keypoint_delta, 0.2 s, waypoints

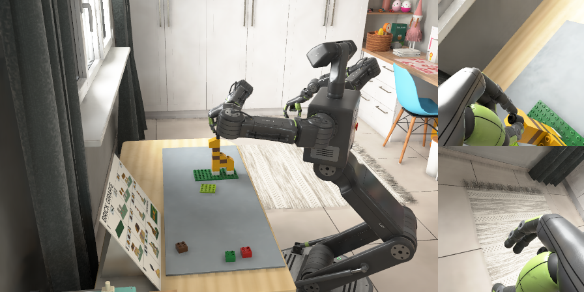R 416 821 2267, -1 100 -2, -80 0 60, 50, tips 15 14 124, 24 79 125, 6 79 126, -10 40 66, -21 39 60. L 2 695 1741, -2 100 -1, 99 1 -17, 3, tips 15 -34 123, 16 -60 125, 6 -45 63, -10 -42 56, -22 -42 51. Base. Camera 911, 1 40 92, 100 -1 0

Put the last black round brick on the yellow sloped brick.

R500500501497499501504500495t499500500i500499500m500500500r500500500l500500500 L502507496495499501504499499t501489496i502511496m500500500r501501501l500500500 B500500500
